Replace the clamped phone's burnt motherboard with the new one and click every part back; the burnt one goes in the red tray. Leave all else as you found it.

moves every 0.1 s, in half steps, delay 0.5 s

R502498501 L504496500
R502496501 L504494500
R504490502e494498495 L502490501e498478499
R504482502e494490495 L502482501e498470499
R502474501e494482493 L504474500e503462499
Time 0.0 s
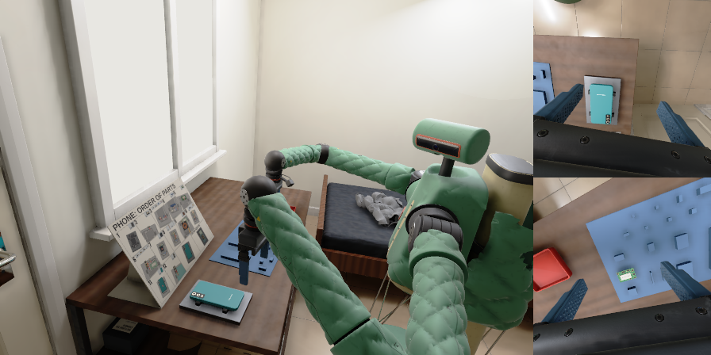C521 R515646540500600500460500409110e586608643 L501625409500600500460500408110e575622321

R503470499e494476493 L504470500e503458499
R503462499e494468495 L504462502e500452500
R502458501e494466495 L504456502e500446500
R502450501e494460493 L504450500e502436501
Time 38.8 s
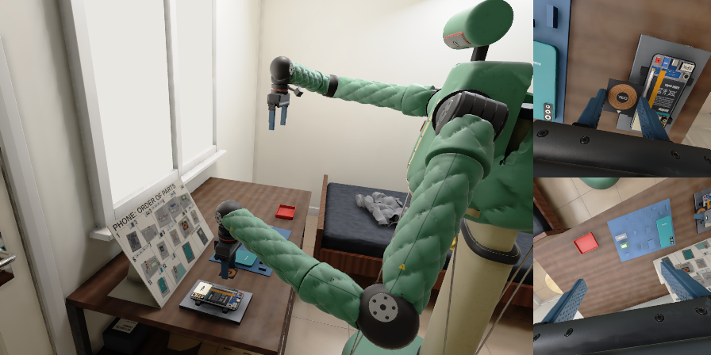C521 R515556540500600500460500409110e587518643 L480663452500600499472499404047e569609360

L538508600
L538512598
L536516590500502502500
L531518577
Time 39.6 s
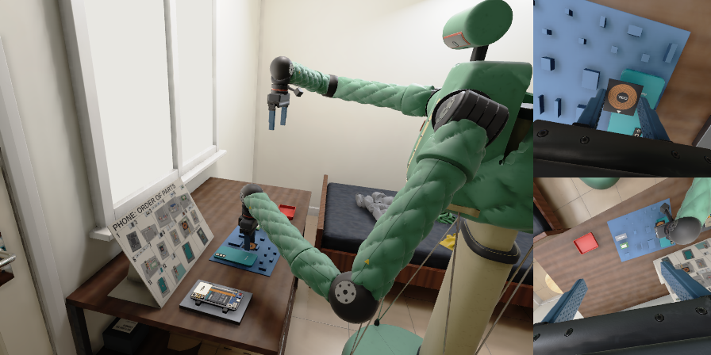C521 R515556540500600500460500409110e586518642 L495667497500600500470500405047e563626389

L502502500
hold
hold
hold
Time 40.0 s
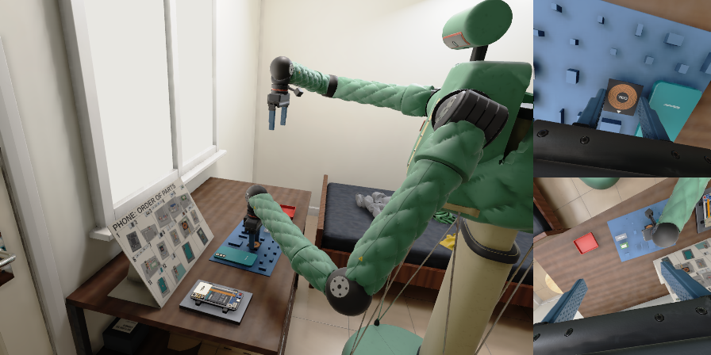C521 R515556540500600500460500409110e586518642 L498673506500600500469500405047e564630399

L500500502
L502502501
hold
L502498500500500500510
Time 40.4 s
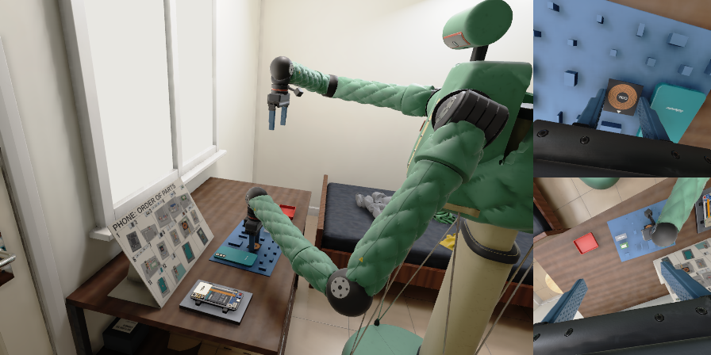C521 R515556540500600500460500409110e586518642 L498674506500600500469500405047e564631399

L502496500500500500508
L502496501
hold
L502496501
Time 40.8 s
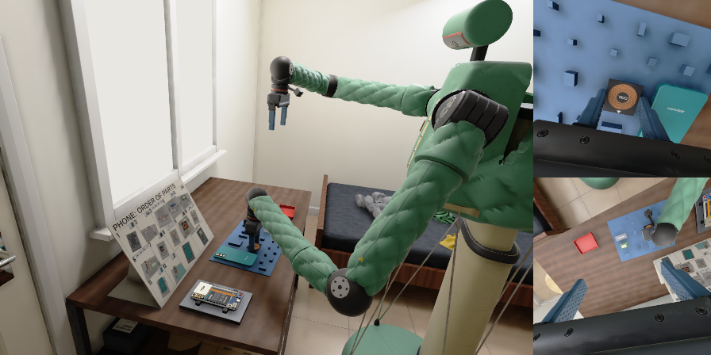C521 R515556540500600500460500409110e586518642 L498675507500600500469500405047e564631399

L502484500
L501470498500502500500
L493464487500510500500
L485466473500518500496
L478474460500526500500
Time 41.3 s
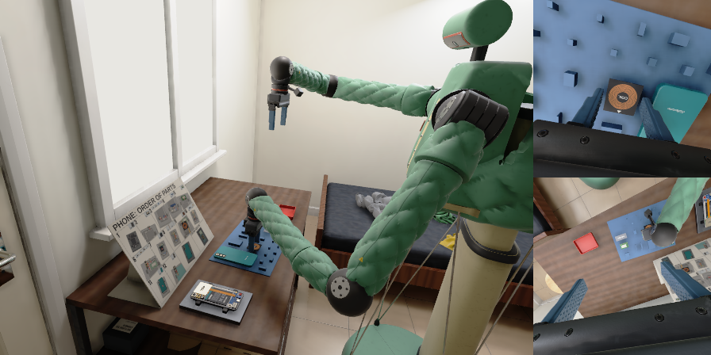C521 R515556540500600500460500409110e586518642 L498675507500600500469500405055e564631399

L475480455500532500500
L472486453500536500500
L472488453500536500500
L472490453498536500500
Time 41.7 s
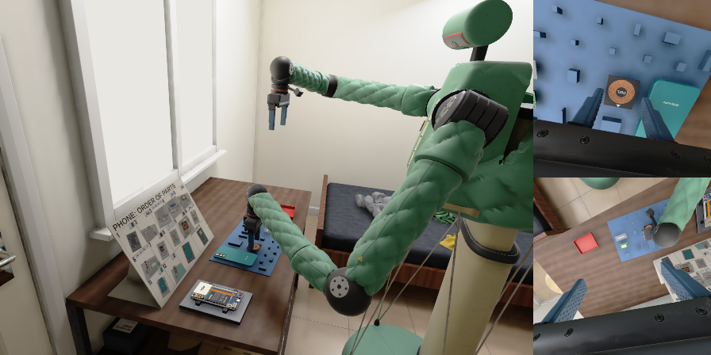C521 R515556540500600500460500409110e586518642 L498670505500600500466500406055e563629398

L473492455500534500500
L472492453500534500500
L474492451500536502500
L474494453500536502500
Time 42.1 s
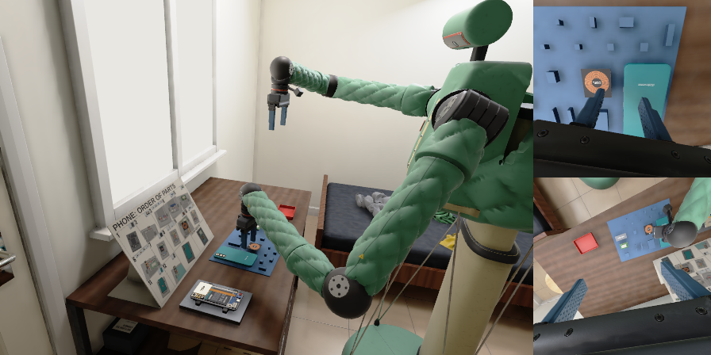C521 R515556540500600500460500409110e586518642 L492666496500600500445500416051e559622389

L472496453500534500500
L472496453500534500500
L472496453500534500500
L473494455500534500500
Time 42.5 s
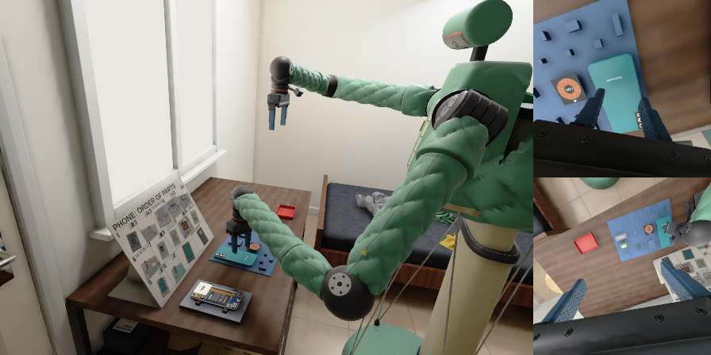C521 R515556540500600500460500409110e586518642 L485665485500600500425500434051e556614380

L472496453498536500500
L472496451500536500500
L472498453500534500500
L472498451500534500500
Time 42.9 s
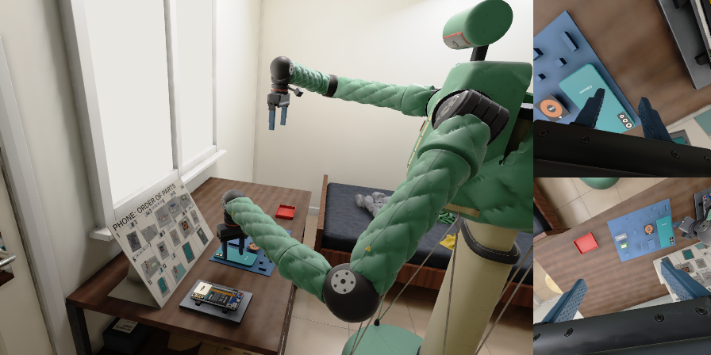C521 R515556540500600500460500409110e586518643 L479665474500600500409500457051e555606372

L474500453500536502500
L472500453500534502500
L473502455500534500500
L476506458498530500500
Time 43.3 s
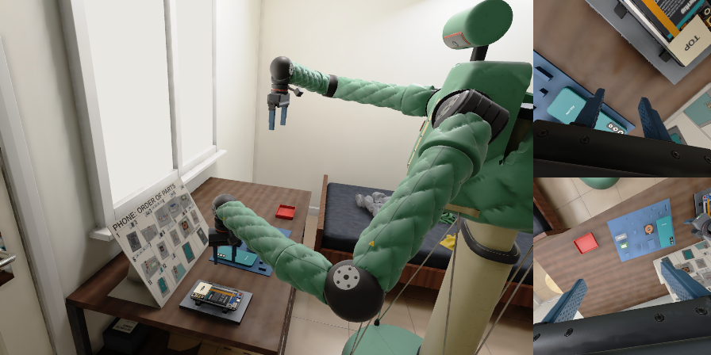C521 R515556540500600500460500409110e586518643 L473665464500600500401500483051e553600366

L482510467498522500500
L491508481500512500500
L499506494
hold
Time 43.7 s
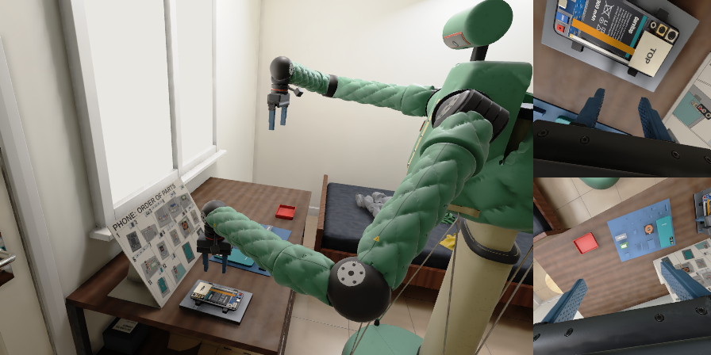C521 R515556540500600500460500409110e587518643 L466666453500600500401500510051e553594361

hold
hold
L504500501
L504506499
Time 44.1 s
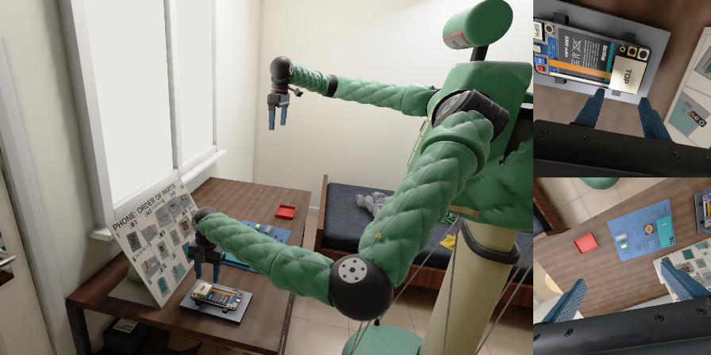C521 R515556540500600500460500409110e587518643 L462668446500600500404500527051e553591359

L502508500
L502506501
L502502501
L502500501
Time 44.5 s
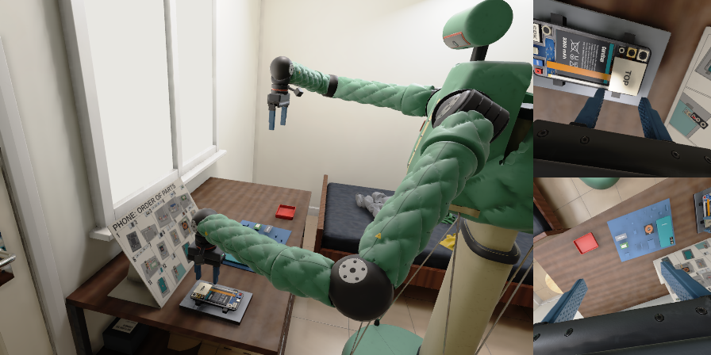C521 R515556540500600500460500409110e587518643 L462669446500600500404500527051e553592360

hold
hold
L502498500500500502475
hold
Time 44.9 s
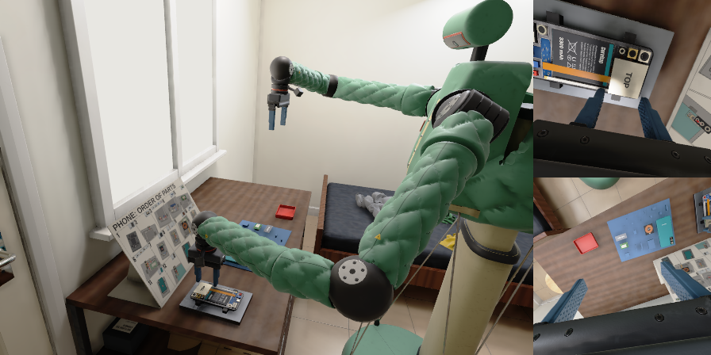C521 R515556540500600500460500409110e587518643 L462671446500600500404500527051e553592360

hold
hold
hold
hold
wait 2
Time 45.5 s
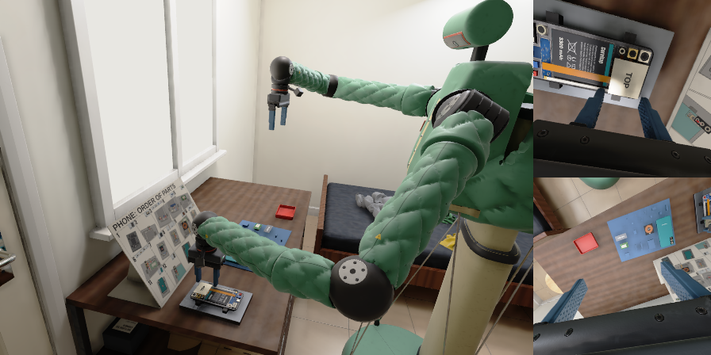C521 R515556540500600500460500409110e587518643 L462671445500600500404500527051e553592360

L502484501
L502468501
L504460501
L506464507
L509474531
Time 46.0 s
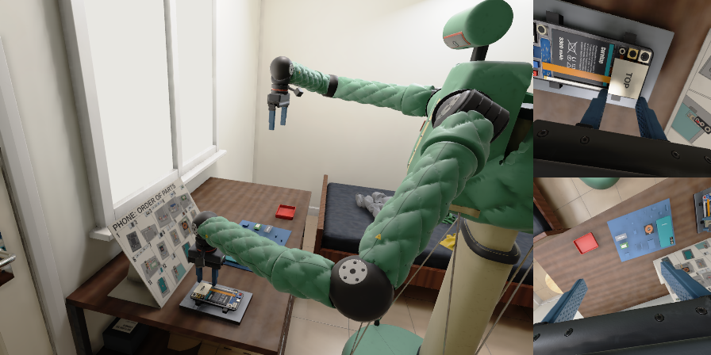C521 R515556540500600500460500409110e587518643 L462671445500600500404500527042e553592360

L516486560
L524492585
L526492601500502500500
L529494606
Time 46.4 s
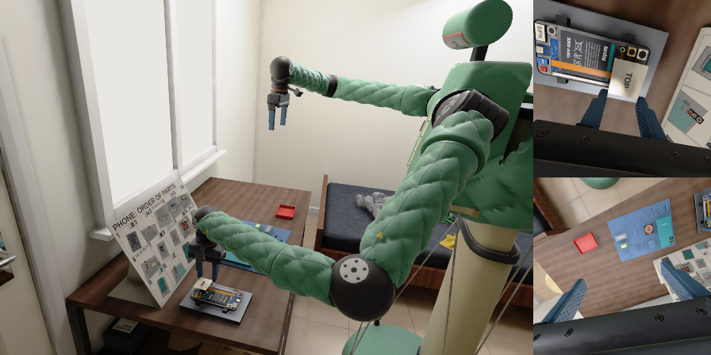C521 R515556540500600500460500409110e587518643 L462666446499600500404500527042e553591359

L529496604
L529496604500502500500
L531498606
L529498604
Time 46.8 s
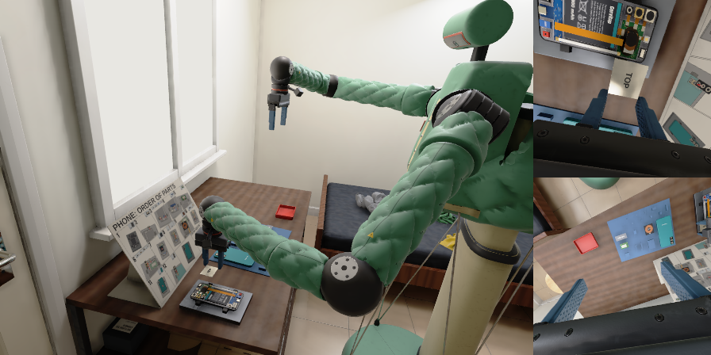C521 R515556540500600500460500409110e587518643 L465663460500600500404500527042e550594364

L529500606
L530500608
L529500606500502500500
L529504604
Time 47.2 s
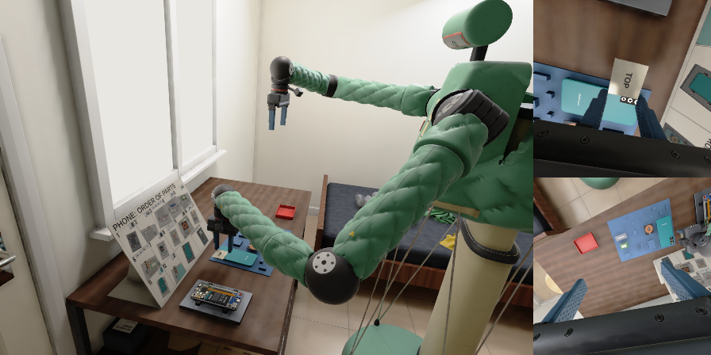C521 R515556540500600500460500409110e586518643 L471663484500600500404500528042e545601379

L526502603
L528504602
L531504606500502502500
L529506606
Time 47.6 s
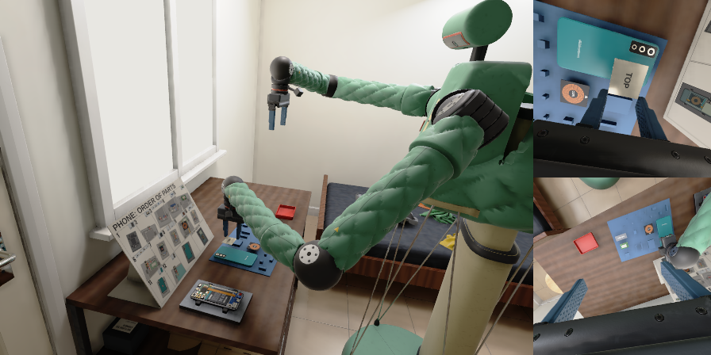C521 R515556540500600500460500409110e586518643 L477664507500600500404500529042e541608395

L528510602
L526512594
L521514579
L517524554500502500500
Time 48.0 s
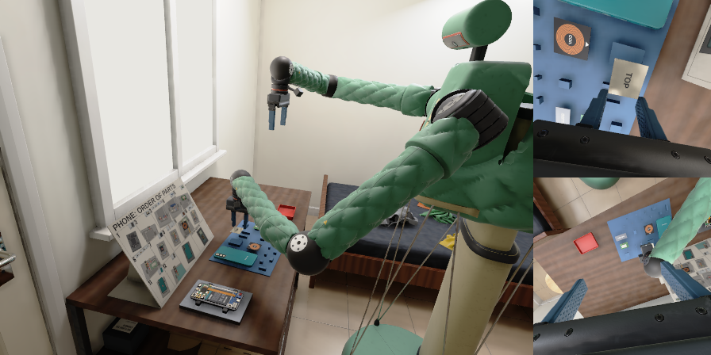C521 R515556540500600500460500409110e586518642 L482665530500600500404500530042e539613414

L510528526
L504522509
L502510501
L502504500
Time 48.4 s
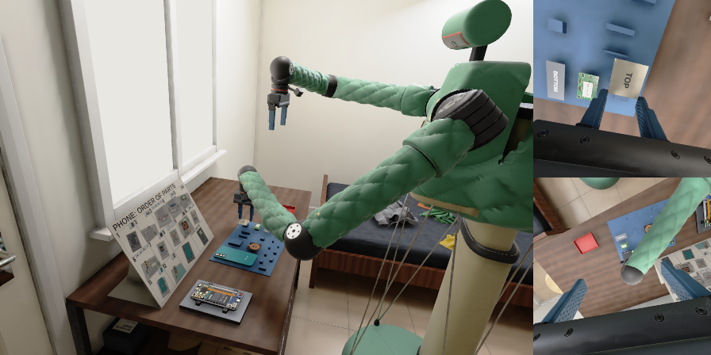C521 R515556540500600500460500409110e586518642 L487668552500600499405500530042e538616434

hold
hold
hold
L502500500
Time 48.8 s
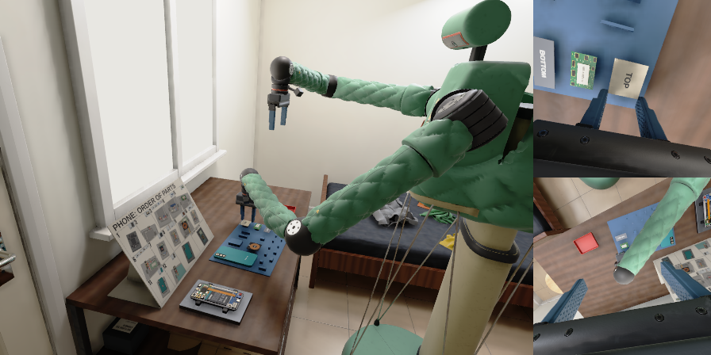C521 R515556540500600500460500409110e586518642 L488674558500600499405500531042e539618441

L501502498
hold
L502498500500500500510
L502496500500500500509
hold
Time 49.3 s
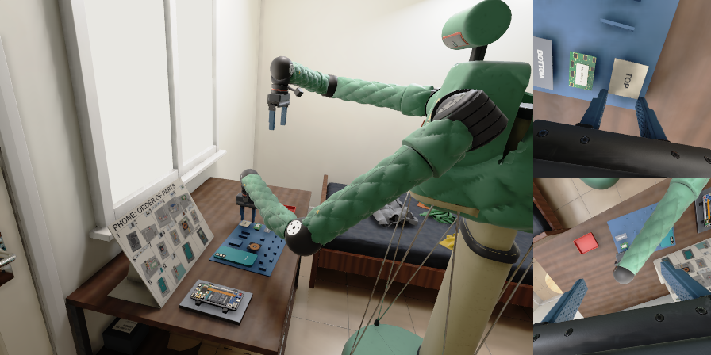C521 R515556540500600500460500409110e586518642 L488674558500600499405500531042e539618441

hold
hold
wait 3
L502496500
L502484500
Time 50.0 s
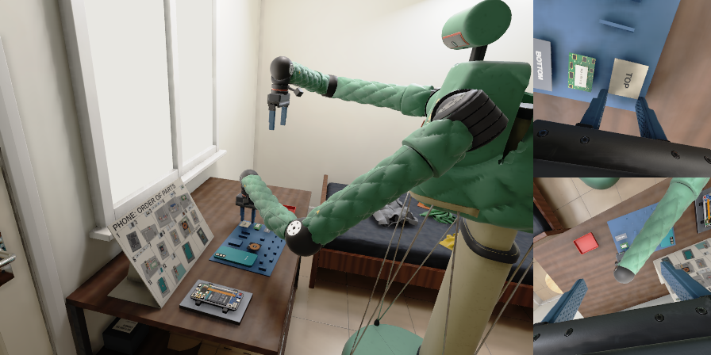C521 R515556540500600500460500409110e586518642 L488675557500600499405500531042e539618441

L503470495
L503466477500490500500
L501468451500480498463
L499474424500472498500
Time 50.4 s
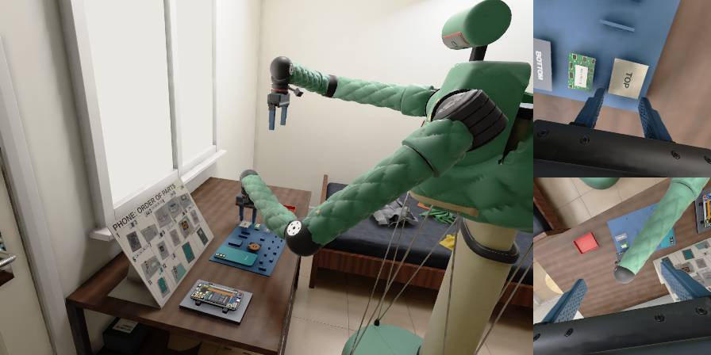C521 R515556540500600500460500409110e586518642 L488675557500600499405500531051e539618441

L498480404499466496500e508502430
L500486395499464496500
L498488396497464497500
L499492393497462497500
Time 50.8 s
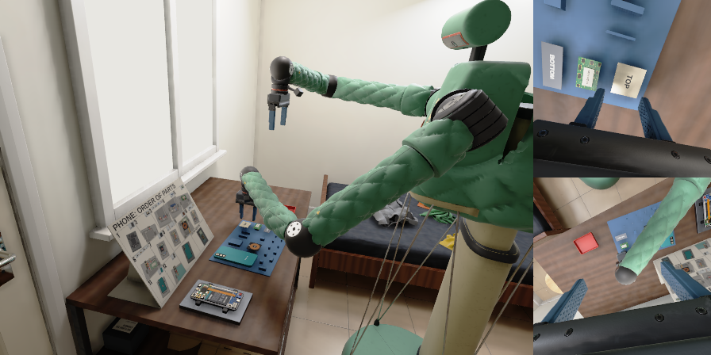C521 R515556540500600500460500409110e586518642 L489670554500600499403500526051e539617439

L500492395497462497500
L500494395497462497500
L498494398499464496500
L498496396497464497500
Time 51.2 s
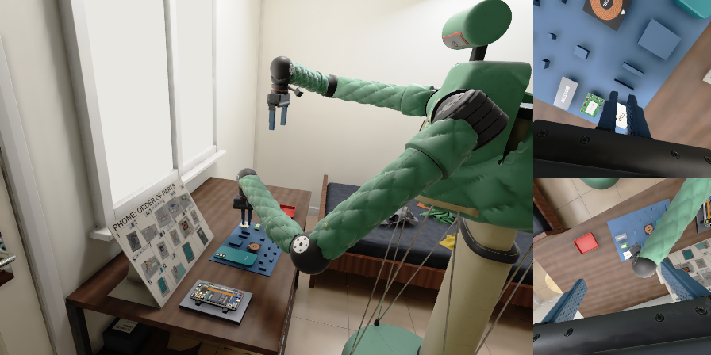C521 R515556540500600500460500409110e586518642 L488666533503600499400503500014e542618422

L499496400497464497500
L500496395497462497500
L500496395499462496500
L500496395499462496500
